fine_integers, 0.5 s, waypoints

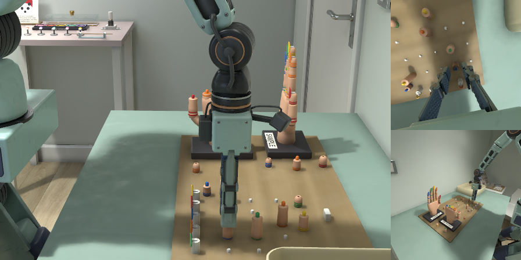R 450 -56 66, 0 -1 -100, 7 -100 0, 32. Base. Camera 456 -952 546, -6 93 -35, 100 7 0
45038,-5611,6565,31346,1120,-45,3188,0,0,0

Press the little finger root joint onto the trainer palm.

45128,-5621,3592,31435,1125,-50,0,-4,-11,-1
